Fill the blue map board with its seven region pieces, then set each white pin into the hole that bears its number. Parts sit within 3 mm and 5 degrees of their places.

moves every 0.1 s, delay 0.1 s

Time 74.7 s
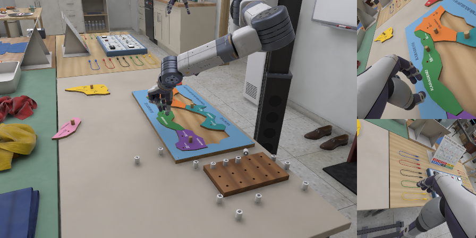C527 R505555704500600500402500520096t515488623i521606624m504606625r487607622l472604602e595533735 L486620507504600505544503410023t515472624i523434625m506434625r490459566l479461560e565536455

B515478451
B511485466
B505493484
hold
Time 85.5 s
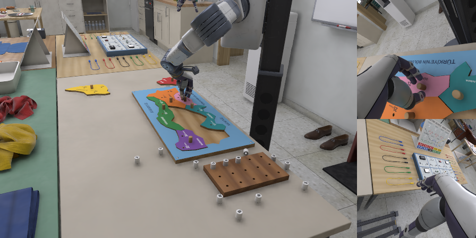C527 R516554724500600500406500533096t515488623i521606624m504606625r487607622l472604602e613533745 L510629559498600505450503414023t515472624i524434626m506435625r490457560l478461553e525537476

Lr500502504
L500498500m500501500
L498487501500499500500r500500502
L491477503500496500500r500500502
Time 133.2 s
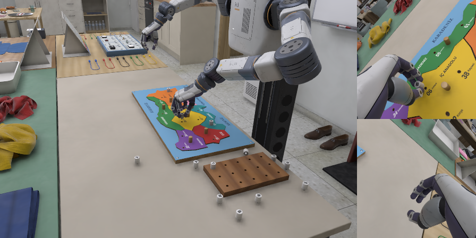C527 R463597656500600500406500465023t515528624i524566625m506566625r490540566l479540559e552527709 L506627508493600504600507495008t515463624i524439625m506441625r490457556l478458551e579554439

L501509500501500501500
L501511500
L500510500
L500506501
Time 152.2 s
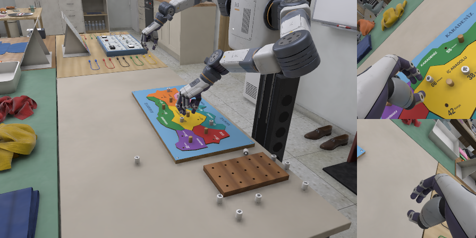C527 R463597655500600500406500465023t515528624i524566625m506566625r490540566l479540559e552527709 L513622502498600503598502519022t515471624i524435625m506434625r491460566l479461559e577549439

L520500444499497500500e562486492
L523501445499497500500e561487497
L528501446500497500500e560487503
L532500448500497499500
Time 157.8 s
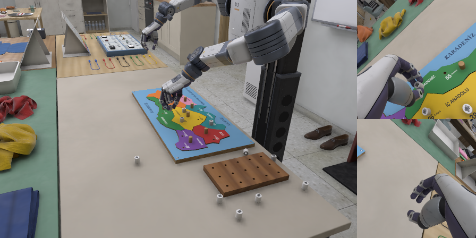C527 R463597656500600500406500465023t515528624i524566625m506566625r490540566l479540559e552527709 L493620515495600504598504518008t515464623i523441625m505442625r490457556l478458551e559543446

L481510531501502501500
L491517516
L498517504
L500509499
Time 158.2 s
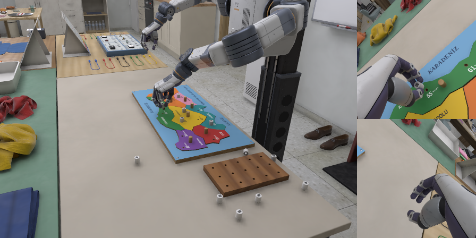C527 R463597656500600500406500465023t515528624i524566625m506566625r490540566l479540559e552527709 L486625526495600505599504516008t514464623i523441625m505442625r490457556l478458551e546548456

hold
hold
hold
L501503501500500502500
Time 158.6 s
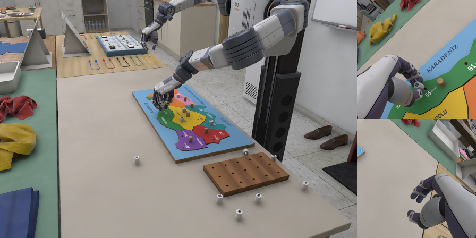C527 R463597656500600500406500465023t515528624i524566625m506566625r490540566l479540559e552527709 L486627526494600505599505515008t514464623i523441625m505442625r490457556l478458551e546550456

L502505502500500503500
L502506501
L500506500
L499508500
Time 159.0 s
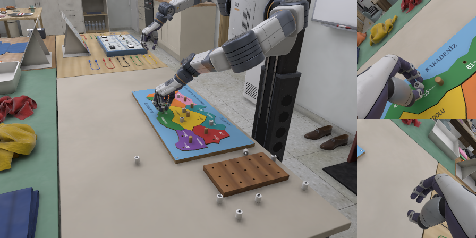C527 R463597656500600500406500465023t515528624i524566625m506566625r490540566l479540559e552527709 L486629526492600505599507516008t514464623i523441625m505442625r490457556l478458551e547552456

L500508500
L500505500
hold
L500500501
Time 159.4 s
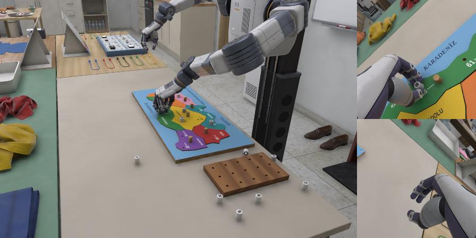C527 R463597656500600500406500465023t515528624i524566625m506566625r490540566l479540559e552527709 L486631526492600505599507516008t514464623i523441625m505442625r490457556l478458551e547554457

hold
hold
hold
L500499500t500495499i500502499m500502499
Lt501500500i500501500m500501500
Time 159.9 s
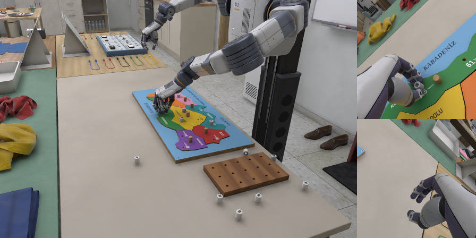C527 R463597656500600500406500465023t515528624i524566625m506566625r490540566l479540559e552527709 L486631527492600505599507516008t514464623i523441625m505442625r490457556l478458551e547554457

L500498500t500502500i500498500m500498500
L500498500t500504500i500495500m500496500
L500494500m500495500e498493500
L500491500t500503500
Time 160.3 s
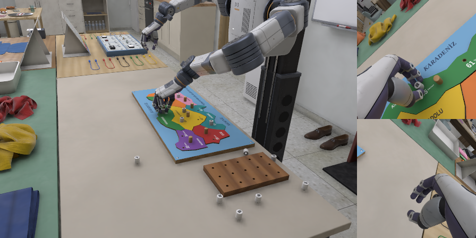C527 R463597656500600500406500465023t515528624i524566625m506566625r490540566l479540559e552527709 L486631527492600505599507515012t514467624i524439625m505440625r490457556l478458551e547554457

L500493500t500503500m500497500r500502504l500502504
Lt501503500i500499500l500501503
Lm501498500r500502507l501502506
Li500499501r500500504
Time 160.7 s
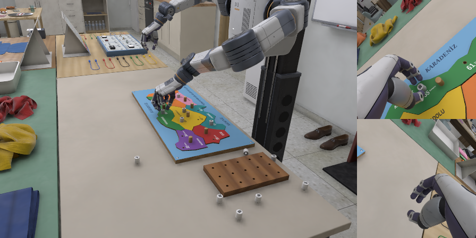C527 R463597656500600500406500465023t515528624i524566625m506566625r490540566l479540559e552527709 L486628527492600505599507515020t514470624i524436625m505435625r490459559l478459553e547551456

L500498499i500498500m501500500r500501506l501501505
L502487495t501496499i500501500m500502499r500500503
L505478487t500501500i500499500m500499500r500501503
L512483467499502499500t500497500i500502500m500501500r500500501e528481476
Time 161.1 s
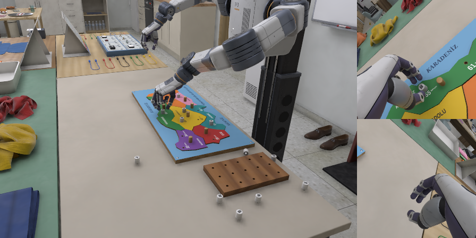C527 R463597656500600500406500465023t515528624i524566625m506566625r490540566l479540559e552527709 L487626526492600505599507516021t515471624i524434625m506435625r490460565l479461559e547550455

L519494448499503499500t500494499i499504499m500503499r500500498l500500498e544481469
L522499438499503499500t501489498i499506499m500505499r500500497e556484467
L523500437500503499500t500503501i500499501m500499501r500500501l500500501e559484472
L523501439500503498500r500500502l500500502
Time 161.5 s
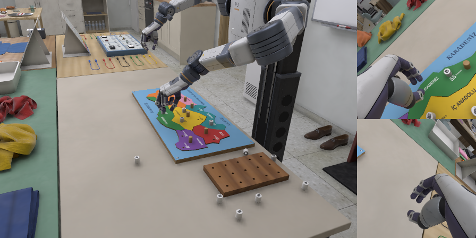C527 R463597656500600500406500465023t515528624i524566625m506566625r490540566l479540559e552527709 L493621506493600504599507512012t515465623i523438624m506438624r490460564l479461558e564543443

L522500440499503499500i501496501
L521500439499503499500
L522500439499503499500
L522500438499503499500e549495497
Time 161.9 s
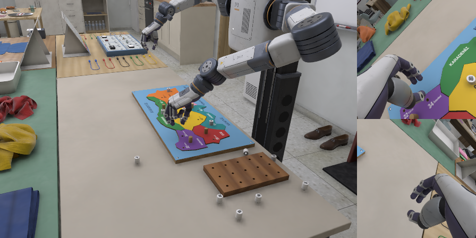C527 R463597656500600500406500465023t515528624i524566625m506566625r490540566l479540559e552527709 L502622480495600504600505507021t515471624i524435626m506435626r490460566l478461559e589537435

L522501439499503498500e545500500
L522501439499503498500e539502502
L521500439499503499500
L521499439499503499500
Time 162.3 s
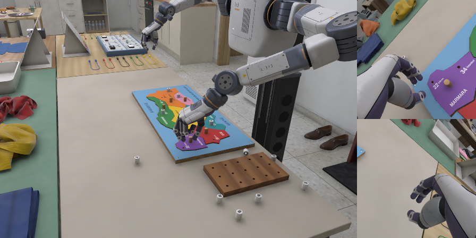C527 R463597656500600500406500465023t515528624i524566625m506566625r490540566l479540559e552527709 L512622453497600503600503503022t515471624i524435625m506435626r490460566l478461559e609537434

L522500438499503499500
L522501439499503499500
L522501439499503499500
L522500439499504499500
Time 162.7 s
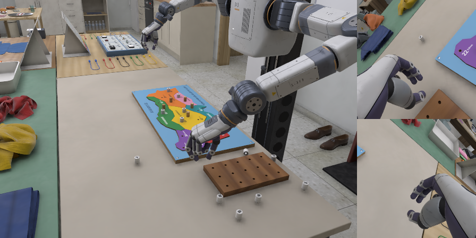C527 R463597656500600500406500465023t515528624i524566625m506566625r490540566l479540559e552527709 L520622426498600502600502500022t515471624i524435625m506435626r490460566l478461559e617537436

L520501443499504499500
L515506458
L508511475499501499500
L504508489
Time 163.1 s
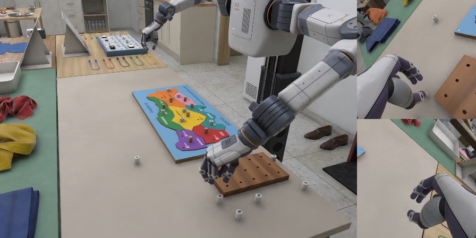C527 R463597656500600500406500465023t515528624i524566625m506566625r490540566l479540559e552527709 L528623402499600501600501495022t515471624i524435625m506435626r490460566l478461559e615538435

L501503497
hold
hold
L499510501
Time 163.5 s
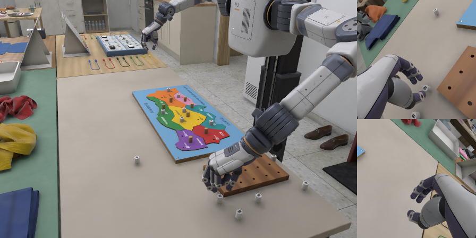C527 R463597656500600500406500465023t515528624i524566625m506566625r490540566l479540559e552527709 L530625399500600500600500495022t515471624i524435625m506435626r490460566l478461559e613539435

L499519501499501500500t500494500i500505500m500506500
L500521500
L500517500i500506500m500506500
L500511500i500502499m500502499
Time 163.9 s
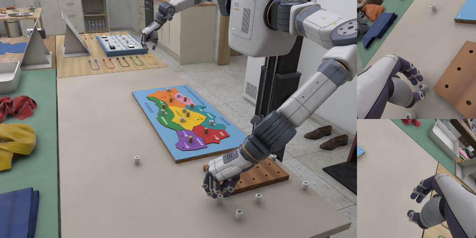C527 R463597656500600500406500465023t515528624i524566625m506566625r490540566l479540559e552527709 L529631399500600500600500494014t515468624i524438626m506439626r490460566l478461559e611541435

Lt500494498i499503499m500503498r500500499l501500499
Lt501489496i499505498m500505497r500500497l501500497
Lt501487496
Li499506498m499506498r500500497
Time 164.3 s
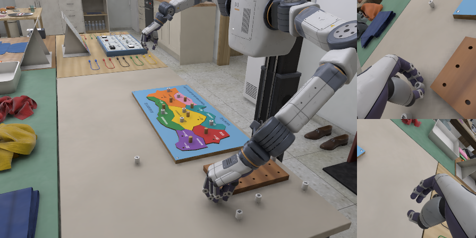C527 R463597656500600500406500465023t515528624i524566625m506566625r490540566l479540559e552527709 L529634399500600499600500494009t515465624i524441625m506441625r490460565l479461558e610542435

Lt501490497r500500497l500500498
L500497500l500500498
L500485500r500500497l500500498
L500473503m500504498r500500497l500499498
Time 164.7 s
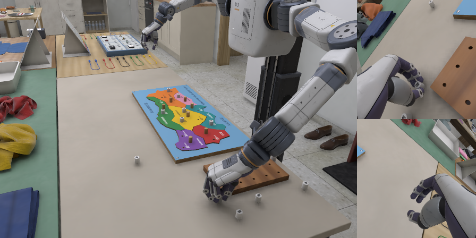C527 R463597656500600500406500465023t515528624i524566625m506566625r490540566l479540559e552527709 L529633399500600499600500494008t515464624i524441625m506442625r490460561l479460555e610542435

L501468516501500500500
L502472532501500501500r500499497l500499498
L503484548501500501500
L503495559502500501500
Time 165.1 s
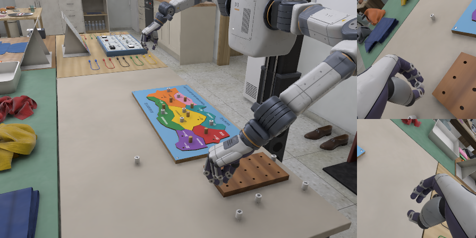C527 R463597656500600500406500465023t515528624i524566625m506566625r490540566l479540559e552527709 L530623404500600500600500494008t515464624i524441625m506442625r490460559l479459553e619538436

L502499563r500499499l500499498
L503500564502500501500
L503500565
L503500564502499501500r499498499
